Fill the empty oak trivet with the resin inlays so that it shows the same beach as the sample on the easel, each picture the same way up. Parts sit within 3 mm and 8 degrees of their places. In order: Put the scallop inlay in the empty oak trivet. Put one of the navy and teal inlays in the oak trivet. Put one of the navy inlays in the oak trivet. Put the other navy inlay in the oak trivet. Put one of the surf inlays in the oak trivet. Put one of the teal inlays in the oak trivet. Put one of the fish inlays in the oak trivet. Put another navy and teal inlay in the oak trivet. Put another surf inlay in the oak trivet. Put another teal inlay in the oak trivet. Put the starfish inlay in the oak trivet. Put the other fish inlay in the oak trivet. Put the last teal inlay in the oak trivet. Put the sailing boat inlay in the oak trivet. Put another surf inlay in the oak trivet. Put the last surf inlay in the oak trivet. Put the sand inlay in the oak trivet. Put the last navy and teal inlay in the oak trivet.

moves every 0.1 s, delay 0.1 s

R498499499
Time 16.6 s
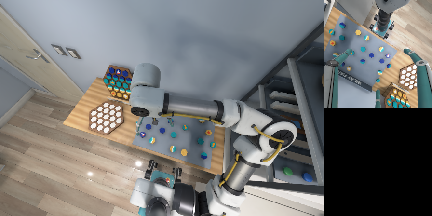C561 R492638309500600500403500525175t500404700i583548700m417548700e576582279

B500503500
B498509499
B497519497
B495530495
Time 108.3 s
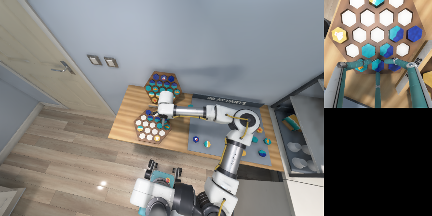C561 R507710339499600500519500598045t500470699i526515700m476513700e590622301

R499499499t500498500i502501500m498501500
Ri502501500
Rt500501500m499501500
Rt500501500
R499496499
R499491499
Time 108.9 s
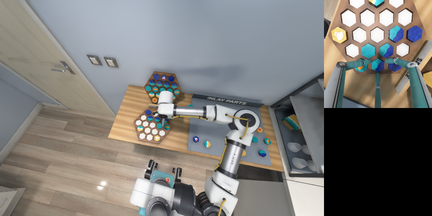C561 R507710339499600500519500598049t500469699i528516700m474515700e590622301

R505483500m499501500
R515473500t500499500m498501500e512488489
R532469501500499500500t500496500i503502500m495503500e525487481
R552470501500497500500t500496500e540491472
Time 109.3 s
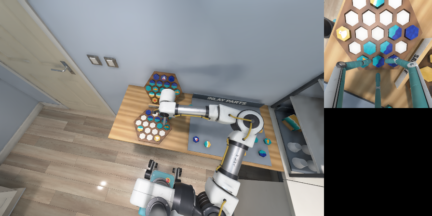C561 R510704339499600501519500598051t500469699i528516700m473516700e592620299

R567476501499496500500t500497500e549497466
R576482501499496500500
R578487501499496499500
R578491501500496499500
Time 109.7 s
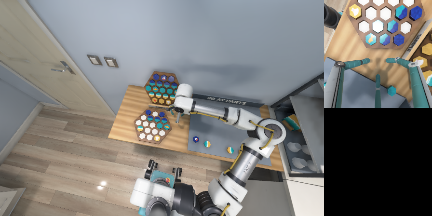C561 R536696341498600500515500599058t500465699i531517700m469518700e611619285

R578493502500496499500
R579495502500496499500e538511461
R579496502500496499500
R579497502500495498500
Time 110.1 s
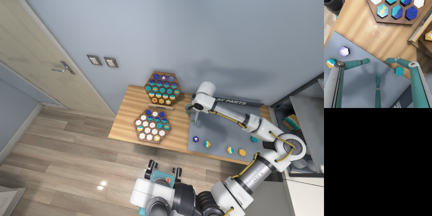C561 R563695342498600500510500600058t500465699i531518700m469518700e624623272

R578498501500495499500
R579500502500496499500e524515467
R579500501500496499500e520514471
R579500502500496498500e517513472
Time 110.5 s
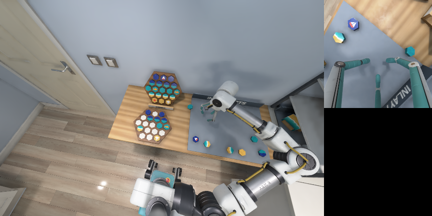C561 R590695343498600500504500600058t500465699i531518700m469518700e632628261

R579501501500496498500e514512476
R579502502500496499500e511511482
R579502502501496499500e509509484
R578503501500496499500
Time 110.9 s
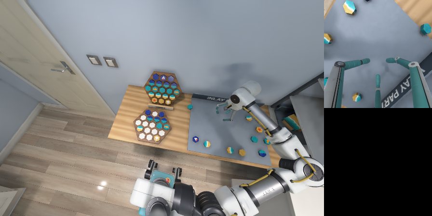C561 R616695344499600500499500600058t500465699i531518700m469518700e636631254

R579504501500496498500
R579504501500496499500
R578504502501495499500e500507505
R577504502501495499500e496505512
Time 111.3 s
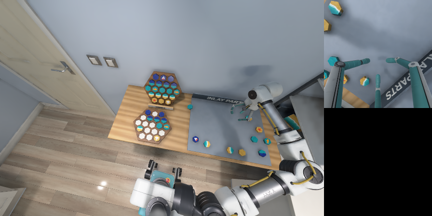C561 R644697345498600500494500600058t500465699i531518700m469518700e637634253

R569504501501496498500e495505516
R556504501500497498500e493505519
R537504500e494504515
R518504500
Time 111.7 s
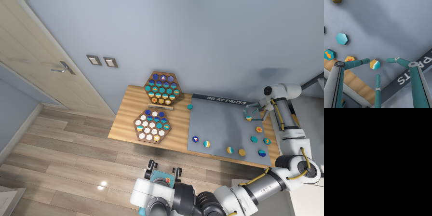C561 R664699346499600500490500600058t500465699i531518700m469518700e635635258

R506505499
R500504499
R498503499
hold
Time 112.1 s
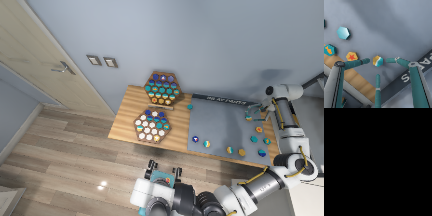C561 R666701346500600500490500600058t500465699i531518700m469518700e635636258

R498499499
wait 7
R498498498
hold
hold
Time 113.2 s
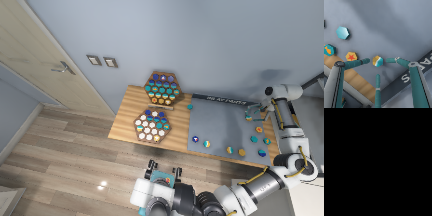C561 R666701346500600500490500600058t500465699i531518700m469518700e635636258

R498498499
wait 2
R498509499
R498519498
R499525498
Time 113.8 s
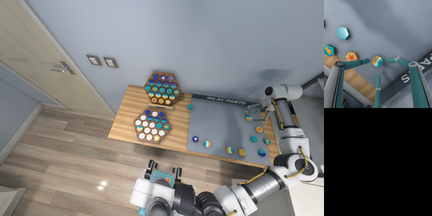C561 R666703346500600500490500600058t500465699i531518700m469518700e636637258

R499521498t500503500i497499500m503498500
R499514499t500505500i495498500m505497500
R498509499t500505500i495497500m505497500
Rt500505500i495497500m505497500
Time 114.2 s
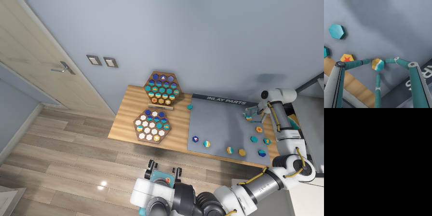C561 R666710346500600500490500600050t500469699i527516700m472516700e636640257

Rt500505500i495497500m505497500
R498499499t500505500i495497500m505497500
Rt500502500i496498499m504498499
Rt500502499i496497498m505497498
hold
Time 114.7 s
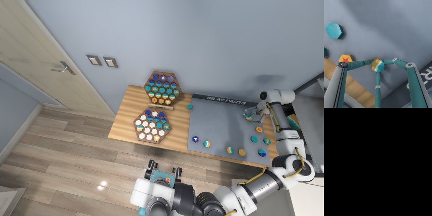C561 R666711346500600500490500600043t500472700i524514700m476514700e636640257

R498496499m504498499
R498490499i496498499
R493482498
R484472497
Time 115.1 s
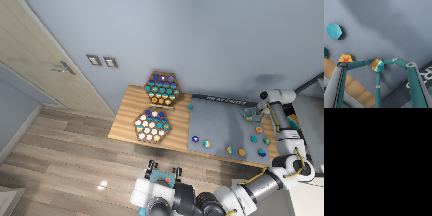C561 R666710346500600500490500600043t500472699i524514699m476514700e636640257

R467469494500501500500e502487489
R449469490500502500500
R434475487500503500500
R426481486500504500500
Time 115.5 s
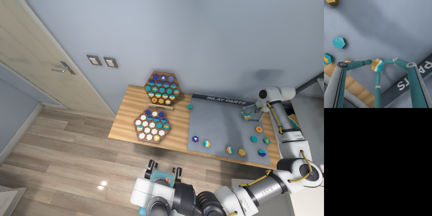C561 R652700344500600501492499600043t500472699i524514699m476514700e638636252

R424486486500504501500e503495487
R422490487500504501500e501493493
R422492486499504501500
R422494486499504501500
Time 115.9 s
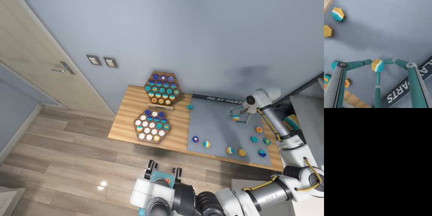C561 R626695338501600501497499600043t500472699i524514699m476514700e639633247

R422495486500504501500
R422496486500503501500
R422497486500503501500e494491512
R422498486499503501500e491488517
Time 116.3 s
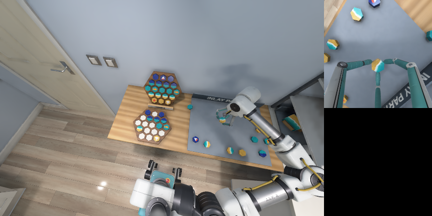C561 R600694334501600501501499600043t500472699i524514699m476514700e637631250

R422499486500504501500e489487520
R422500486500504501500e487489524
R423501486500504501500e484488527
R423501486500504501500e480486531
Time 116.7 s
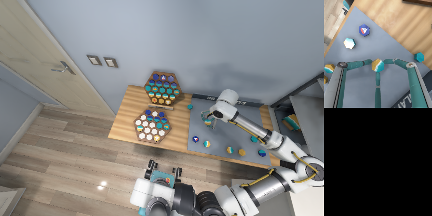C561 R575695330501600501505499600043t500472699i524514699m476514700e633626259

R422501486500504501500e477485533
R422501486500504501500e473485536
R422502486500503501500i496499500m503497499e469486538
R423503486500503501500e464485539
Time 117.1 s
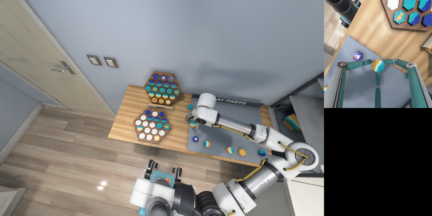C561 R549696325501600501510499599043t500472699i524514699m476514700e623620272

R423503486500503501500
R423503486500504501500
R423504486500504501500i497497499m504498499
R424505486500504501500e448490537
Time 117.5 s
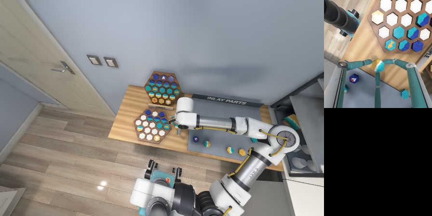C561 R527697321501600501514499599043t500472699i524514700m475513700e612616282

R432505488500503501500e451491531
R445504490500503501500e459493523
R463503492
R480504495
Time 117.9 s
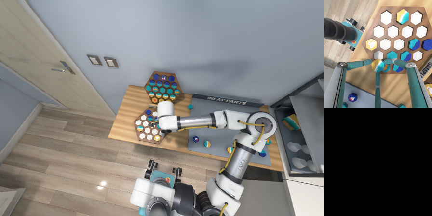C561 R505699317500600501518499598043t500472699i524514700m476513700e592611295

R492505498
R498505499500500501500
R499504499
hold
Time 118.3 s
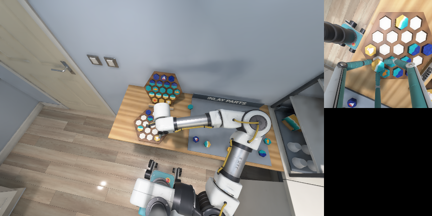C561 R503701316500600501518499598043t500472699i524514700m476513700e591612296

R499501499
hold
hold
hold
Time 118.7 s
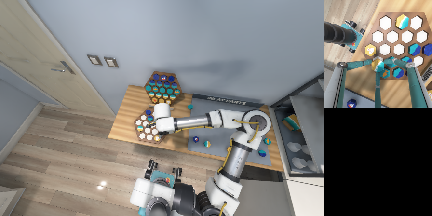C561 R503702316499600501518499598043t500472699i524514700m476513700e591613296

hold
hold
R499500500
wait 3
R499511500499500500500
R499521500499499500500
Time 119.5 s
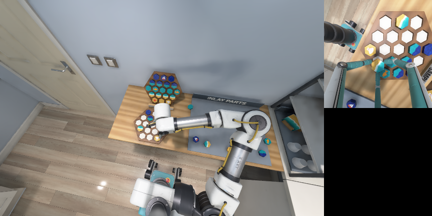C561 R503702316499600501518499598043t500472699i524514700m476513700e591613296

R500524500
R500518500499499500500
R499510499
R498506499i498498499m503499499
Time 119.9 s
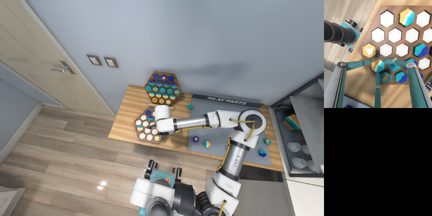C561 R503709316499600499517501599043t500472699i524514700m476513700e591617298

Rt500501500i499499500m501500500
R499501500t500499500i500501500m499500500
R499500499t500498500i501501500m498500500
Rt500498500i502501500m498501500
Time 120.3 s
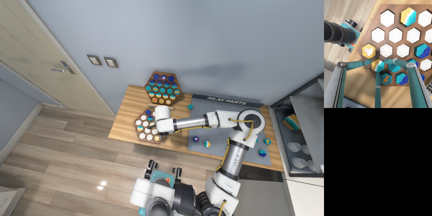C561 R503710317499600499517501599045t500470699i525514700m476514700e591618299

Rt500498500m497502500
Ri503502500
Rm496502501
hold
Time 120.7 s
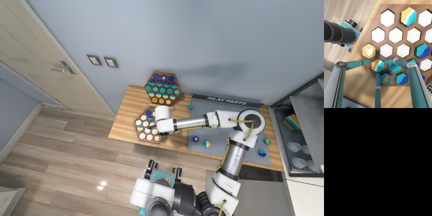C561 R503710316499600499517501599048t500468699i526515700m474515699e591618299

R499497500i502501500m496502501
R499492500i501500500
R505483499i499500500
R515473498500501500500i499500500m500500499
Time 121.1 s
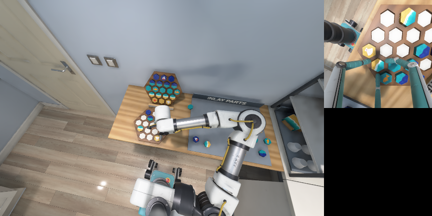C561 R503708316499600499517501599052t500468699i528516700m471516700e591617298

R533469496500502500500t500497500i503502500m498501499e534486473
R553470495500504500500i503502500
R568476494500506500500t500497500m499501500
R576482493500507500500
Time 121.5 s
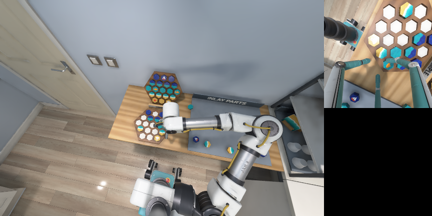C561 R516700316499600499520501598057t500466699i530518700m469517699e601613291

R579487493500507499500
R579490493500507499500e554512442
R578493493500507499500
R578495493500507499500
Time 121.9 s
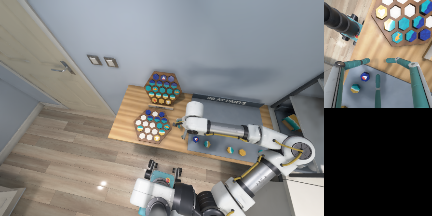C561 R545695314498600500529501596058t500465699i531518700m469517699e625617267

R579497493499507498500
R579497493499507498500
R579498493499507498500e529525442
R579499493500507499500e524525443
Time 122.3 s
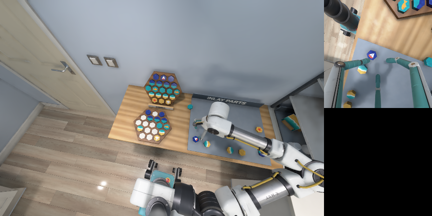C561 R569695312498600500536501593058t500465699i531518700m469517699e635624253

R579500493500507499500e519525447
R579500493500507499500e515525451
R579501493500507498500e512525455
R579502493500507498500e509524459
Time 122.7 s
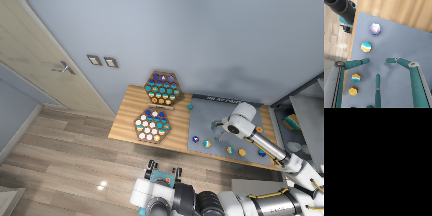C561 R599695310498600500544501590058t500465699i531518700m469517699e643634230

R579502493500507498500e506520465
R579503492500507498500
R579503493500507498500
R579504493500507499500
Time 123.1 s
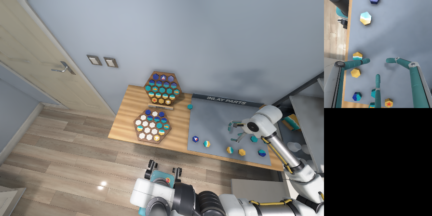C561 R626696309499600500551501586058t500465699i531518700m469517699e645640220

R579504493500507499500
R578505493500507499500
R570504493500506498500
R557504494500505498500
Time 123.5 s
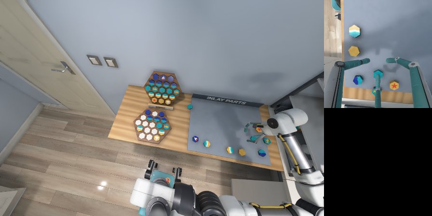C561 R650698307498600500557501582058t500465699i531518700m469517699e645643217

R538503496501504498500
R519505498
R506505499
R500504499500500499500
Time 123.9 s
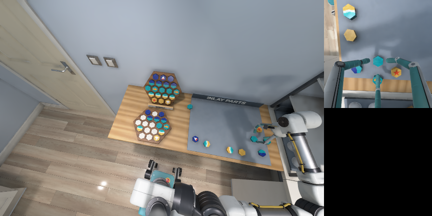C561 R663700306499600500561500579058t500465699i531518700m469517699e645644217

R498502500
R498501500
hold
hold
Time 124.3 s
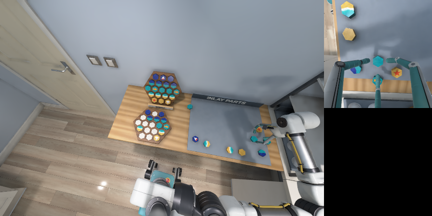C561 R663701306500600500561500580058t500465699i531518700m469517699e645645217

hold
R497509499e500500500
R497519500e500502499
R497524499500501500500e501504497
R498522499t500503500i498498500m502499500e501505498
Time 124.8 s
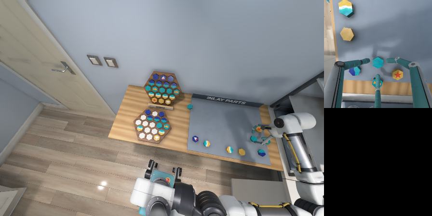C561 R663707307500600500561500579058t500465699i531518700m469517699e645646217

R498515499t500505500i496497500m504498500e501504499
R498509499t500505500i496497500m504498500e501502500
Rt500505500i495498500m504498500
R499501500t500505500i495498500m504498500
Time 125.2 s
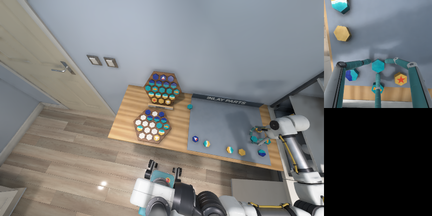C561 R662711306500600500561500579048t500470699i527515700m473515699e645646216

Rt500505500i495498500m504498500
Rt500501500i499499500m501500500
Rt500502499i496498499m503498499
hold
R499496499
R499491499
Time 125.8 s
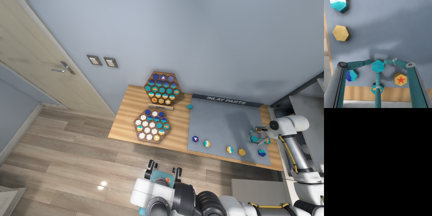C561 R663711306500600500561500579043t500473699i524514700m475514699e645646216

R492482500
R480472502500499500500
R462467505500498500500
R442469508500496500500
